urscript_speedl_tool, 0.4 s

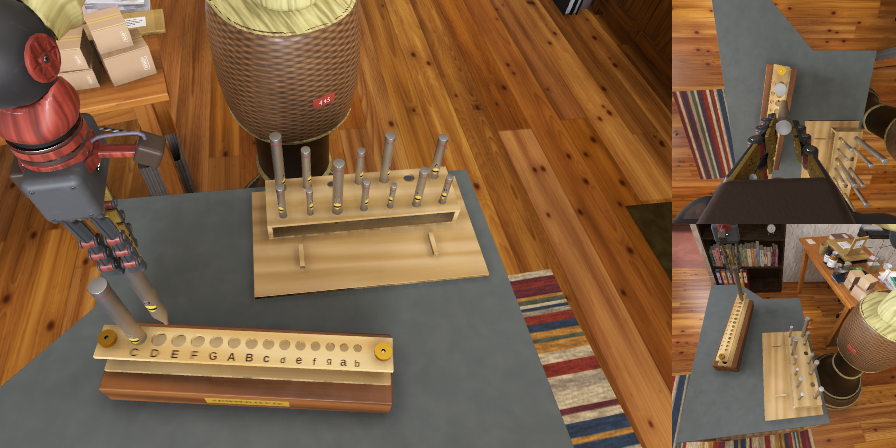R -247 495 315, 0 100 1, -17 -1 99, 22. Camera 860, 2 81 59, 100 -2 0

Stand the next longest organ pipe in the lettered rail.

speedl(in_tool([0.034, -0.020, 0.031, 0.00, -0.01, 0.02]), a=5)
rq_move(255)
